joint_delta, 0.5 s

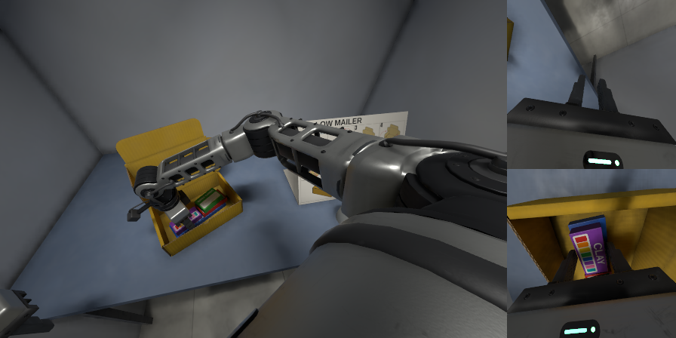R joints 75 13 -102 77 -105 78 -28, 458 -50 38, 1 -12 -99, 99 12 0, 55. L joints 93 67 -112 130 -107 72 -90, 343 245 135, 10 0 -99, -40 92 -4, 24. Torso joints 468. Base. Head -39 45. Camera 104 -51 544, 56 -44 -70, -62 -78 0

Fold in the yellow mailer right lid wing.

R537517519545523537513500 B500500500
